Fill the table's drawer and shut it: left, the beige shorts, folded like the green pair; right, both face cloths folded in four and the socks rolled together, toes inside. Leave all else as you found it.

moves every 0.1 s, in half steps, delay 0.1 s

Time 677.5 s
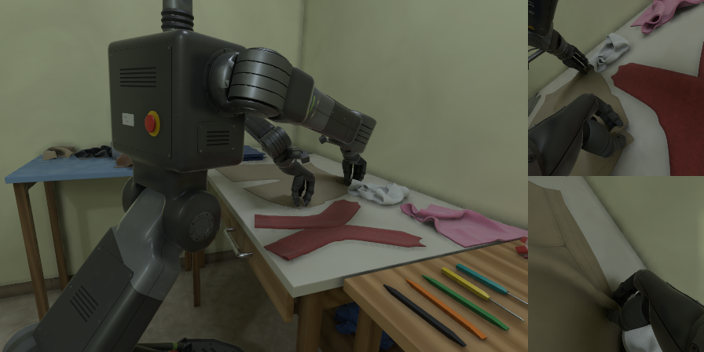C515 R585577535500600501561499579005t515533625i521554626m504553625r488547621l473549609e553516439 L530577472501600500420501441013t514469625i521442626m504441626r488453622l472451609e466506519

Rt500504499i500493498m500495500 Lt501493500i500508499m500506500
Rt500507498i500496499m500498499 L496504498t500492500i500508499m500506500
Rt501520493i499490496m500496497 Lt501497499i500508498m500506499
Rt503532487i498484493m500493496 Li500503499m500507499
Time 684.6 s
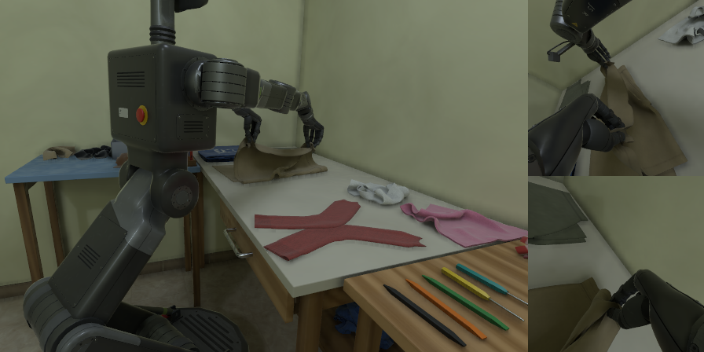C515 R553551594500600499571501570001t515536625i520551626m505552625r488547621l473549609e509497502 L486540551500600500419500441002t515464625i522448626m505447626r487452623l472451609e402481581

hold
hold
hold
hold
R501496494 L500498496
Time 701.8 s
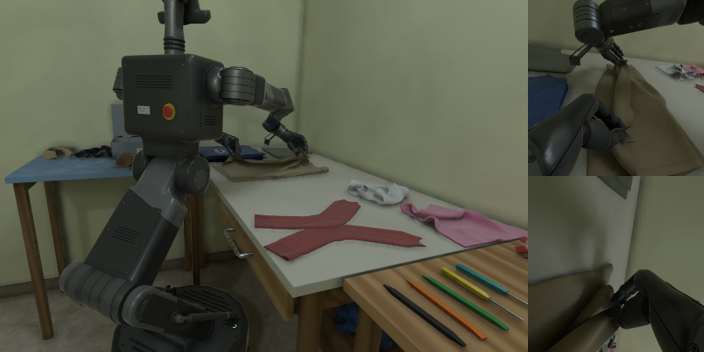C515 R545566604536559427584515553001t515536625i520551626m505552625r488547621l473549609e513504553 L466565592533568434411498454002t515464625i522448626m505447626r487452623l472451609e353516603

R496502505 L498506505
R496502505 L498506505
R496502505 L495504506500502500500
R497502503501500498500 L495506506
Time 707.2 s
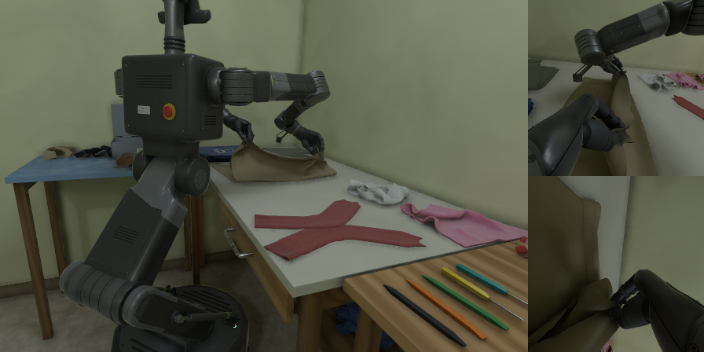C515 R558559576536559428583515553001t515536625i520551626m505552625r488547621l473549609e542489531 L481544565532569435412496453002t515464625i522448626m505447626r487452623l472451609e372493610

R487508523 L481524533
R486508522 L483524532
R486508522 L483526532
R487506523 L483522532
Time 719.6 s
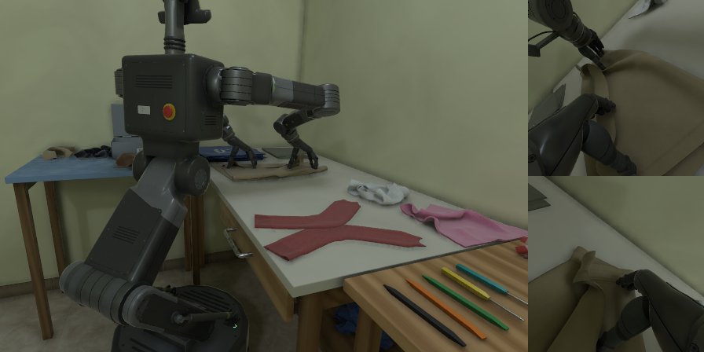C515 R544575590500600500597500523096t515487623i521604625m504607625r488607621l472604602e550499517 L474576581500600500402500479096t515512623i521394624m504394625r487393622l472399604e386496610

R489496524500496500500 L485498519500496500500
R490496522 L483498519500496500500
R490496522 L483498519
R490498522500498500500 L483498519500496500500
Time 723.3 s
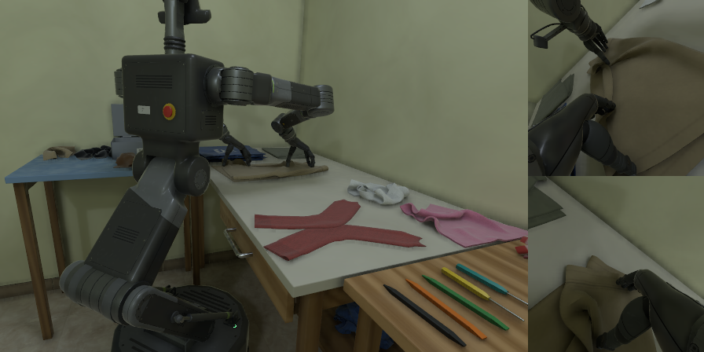C515 R542575598500600500597500525096t516492623i521604625m504606626r488607621l472604602e547500523 L467575590500600500404500473096t515512623i521394624m504393625r487393622l472399604e377494610

R514498484 L477500527500494500500e476490500
R511498485500502500500t500497500 L478498523500494500500e476492500
R510498487500502500500 L479498521500494500500e478496499
R510496487500502500500 L482498520500496500500e483494499
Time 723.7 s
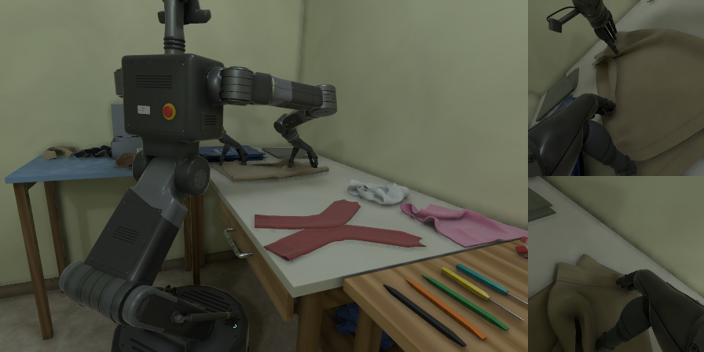C515 R545576595500600500597500523096t515488623i521604625m504606626r488607621l472604602e549500519 L463576596500600500405500470096t515512623i521394624m504393626r487393622l472399604e372493610

R510496487500502500500 L482498520500496500500
R509498489500502500500 L485498519500496500500
R507498490500504500500 L486498516500494500500
R507498490 L487498514
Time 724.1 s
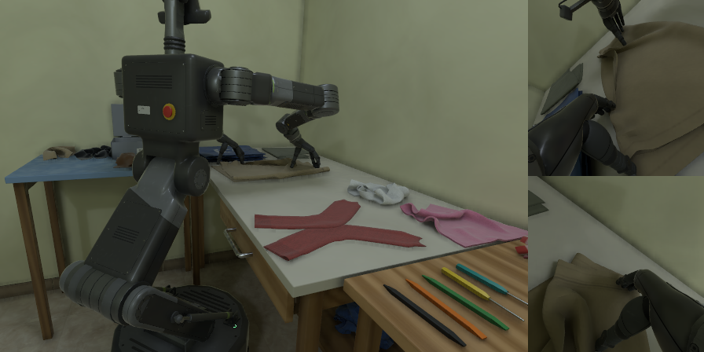C515 R548575592500600501598500522096t516488623i521604625m504606626r488607621l472604602e550500517 L459576600500600500406500467096t515512623i521394624m504394626r487393622l472399604e368492610

R506498492500502500500 L488498512500496500500
R506498492500502500500 L491498511500496500500
R503498493500504500500 L493498510500494500500
R502496495 L494498508
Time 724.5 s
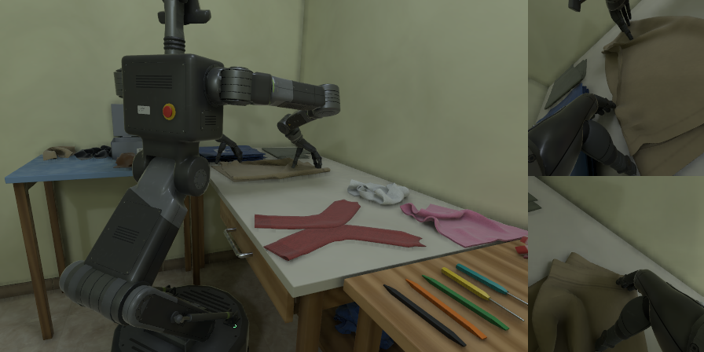C515 R549575591500600500598500520096t516488623i521604625m504606626r488607621l472604602e551499516 L457576603500600499407500464096t515512623i521394624m504394626r487393622l472399604e365492610

R502494496 L495494506
R503488497 L496488505500498500500
R502480496 L496480505
R501472498 L497474503
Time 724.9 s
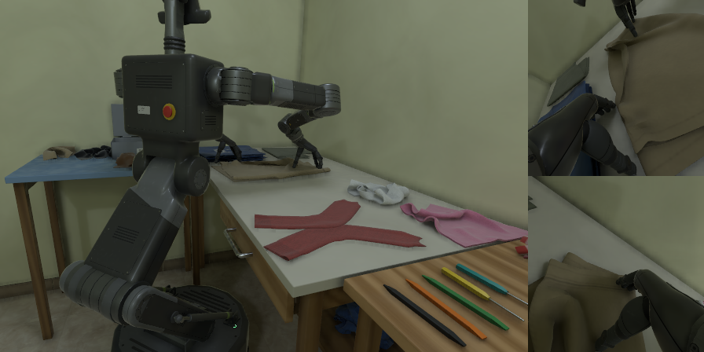C515 R550575590500600500598500519096t516488623i521604625m504606626r488607621l472604602e551499515 L456575605500600499408500461096t515512623i521394624m504394626r487393622l472399604e364491609

R501468498 L497468501
R501464498 L497464501
R499458497 L497458501e497468497
R498452499 L498454499e497462497
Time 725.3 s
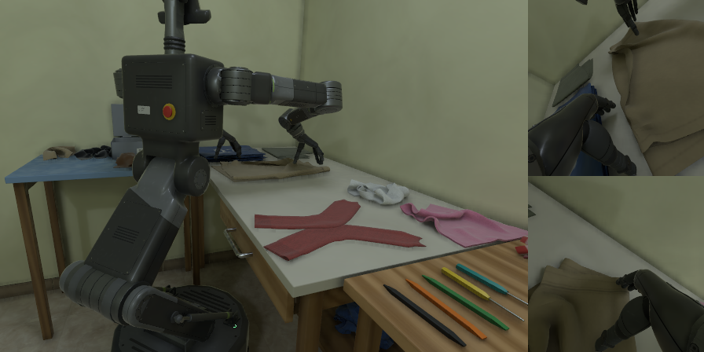C515 R551569590500600500598500519096t516488623i521604625m504606626r488607621l472604602e552496514 L456569606500600499408500461096t515512623i521394624m504394626r487393622l472399604e363487609

R498444499 L499444497e494458495
R498436499 L498438499e490456493
R498424499 L500424500e492450488
R498426499 L499426497e492448488
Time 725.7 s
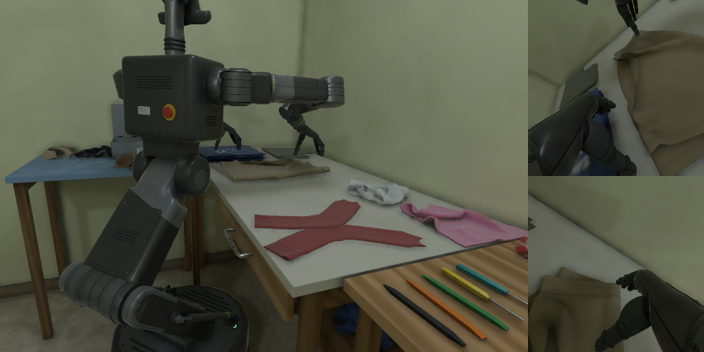C515 R550558590500600501598500519096t516488623i521604625m504606626r488607621l472604602e553492512 L456558606500600499408500461096t515512623i521394624m504394626r487393622l472399604e361479608

R499452497 L499450497
R498478499
L498500499500500500500
hold
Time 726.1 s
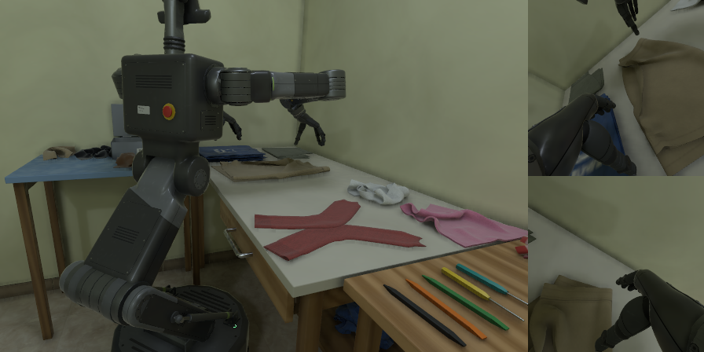C515 R550548590500600501598500519096t516488623i521604625m504606626r488607621l472604602e553487511 L456548606500600499408500461096t515512623i521394624m504394626r487393622l472399604e360472606

hold
R494504517500496500500t499502501i500497501m500498500r500497500l500498501 L499508488t500493502i500502501m500503500r500503500l500504502
R489512534500494500500t499508502i500492501m500492500r500491500l500494503 L500518480500502500500t500487501i500508501m500508499r500508500l500508504
R487518543500492500500t500511501i500489500m500489499r500488500l500492504 L502526477t500485501i500511501m500511500r500512500l500512504
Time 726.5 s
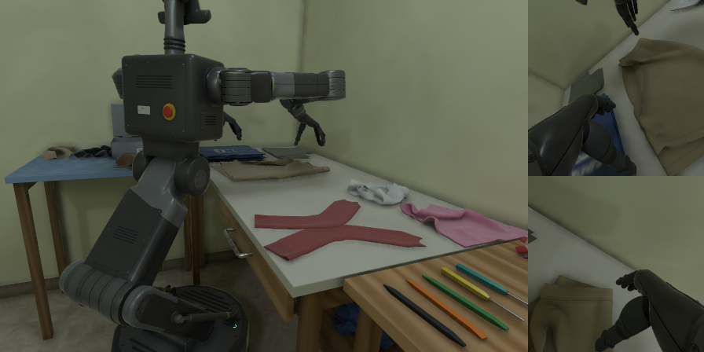C515 R550548591500600500598500520096t515489623i521604625m504606626r488606621l472604603e553487512 L456549605500600500408500461096t515511623i521395624m504395626r487394622l473401605e360472606

R488518541501492498500t500513500m500489499r500488500 L503526479500502500500t500489500i500512500m500512500r500512500l500511502
R489518539501492498500t500510500i500496498m500488500r500488500l500495502 L502524477t500490500i500511500m500512500r500512500l500511501
R488518536500492500500t500510499i500493499m500487500r500488500l500492503 L501522478500502500500t500488500i500511500m500512500r500512500l500512500
R490518533500490500500t500513500i500488500m500488500r500488500l500488502 L501522478t500488500i500512500m500512500r500512500l500511500
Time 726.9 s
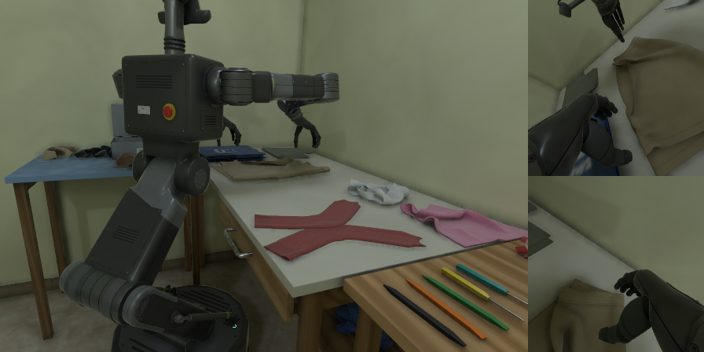C515 R548553600500600500597500525073t515503624i521592625m504591625r488590622l472595607e549490520 L457554601500600500407500462069t515494625i521410625m504410625r487409622l473416609e362476608

R490518533502490501500t500512500i500487500m500488500r500488500l500485502 L502522481501502498500t500490500i500511500m500512500r500512500l500505500
R491518529503492499500t500511500i500488500m500488500r500488500l500487500 L501522483t500491500i500512500m500512500r500512500l500503500
R492518527501492498500t500509500i500489500m500494500r500495500l500490500 L500522485502502501500t500498500i500502500m500501500r500505500l500499500
R494518524500492500500t500502500i500495500m500495500r500496500l500495500 L500522487t501486497i500508499m500504499r500504500l500502500
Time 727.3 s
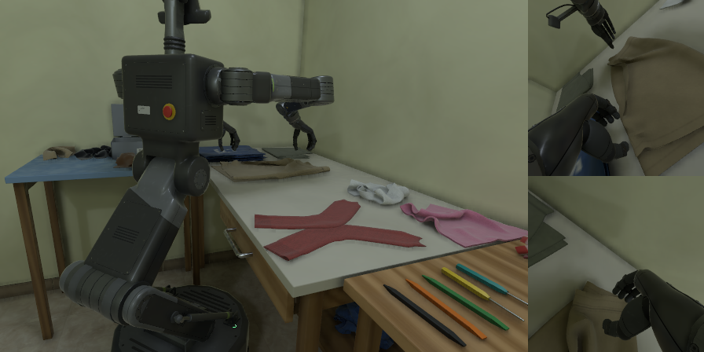C515 R546557607500600500595500531044t515517624i521577625m504575625r488575622l472578609e546492525 L457559597501600500407500464040t515480625i521425626m504425625r487425622l473426609e364481609

R493520521500492500500t500502500i500497500l500497500 L501522487500502500500t500498500i500503500m500504500r500502500
R494520519500492500500m499500500 L500522489t500493498i500505499m500504499
R493520516500492500500t501512498i500493499m500498500 L500520491500502500500t501484496i500510498m500506499
R495520511502492501500t500501500i500499500m500500501 L498518495500504500500t500503500i500499500m500501500e506510501
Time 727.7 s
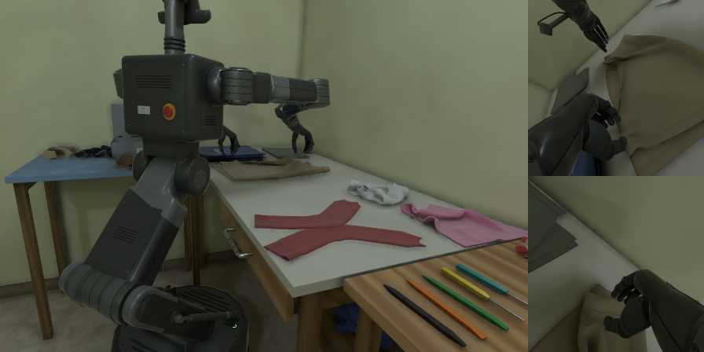C515 R545561612500600500593500537034t515521624i521571625m504571625r488571622l472572609e544494528 L458564595500600500406500465029t515473624i521431625m504429625r488429622l473428609e365485609

R496520509503492499500t500508498i500496499m500496499 L500520496t499508502e508508501
R498520505501494498500t499496501i500503501m500499500 L499520497m500498501
R498522505m500501500 L499520497
R498520505m500502500 L500516500
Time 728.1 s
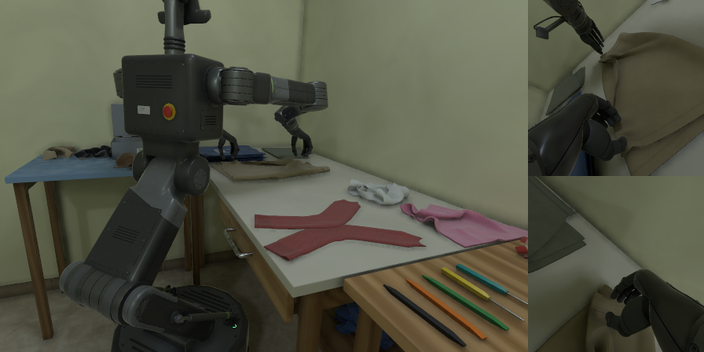C515 R544566614500600500591500542025t515528623i521567625m504568625r488571622l472572609e543497530 L458569594500600500406500466030t515475624i521430625m504431625r488429622l473428609e367487610

R498522504i500501500m500501500 L499518497
R498524504 L499518497
R497524501 L498516499
R497522501 L500516500
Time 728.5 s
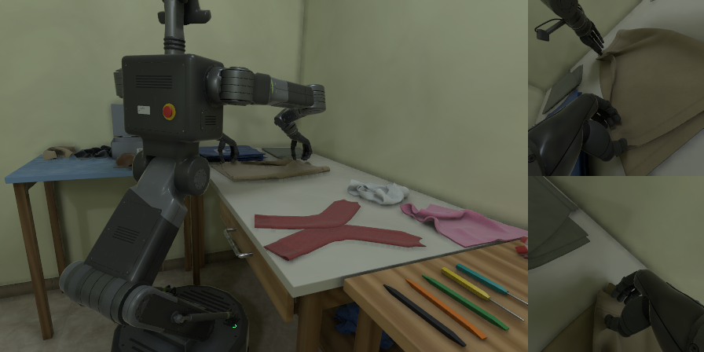C515 R544571616500600500591500542031t515524624i521570626m504570625r488571622l472572609e541500531 L458573594500600500406500466031t515476624i521430625m504430625r488429622l473428609e367491610

R500522500 L498516499
R498514499
R499504497 L499502497
hold
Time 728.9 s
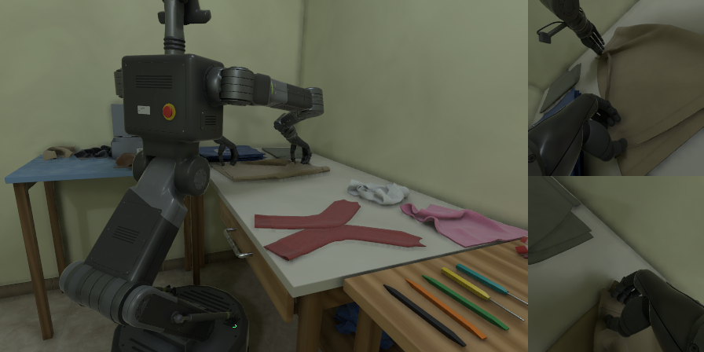C515 R544576616500600500591500542032t515524625i521570626m504570625r488571622l472572609e540502532 L458576594500600500406500466031t515476624i521430625m504430625r488429622l473428609e367493610

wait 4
R501498498 L501500498
hold
hold
hold
R505498498500502500500 L494498495t501500500
R512498499 L488498492
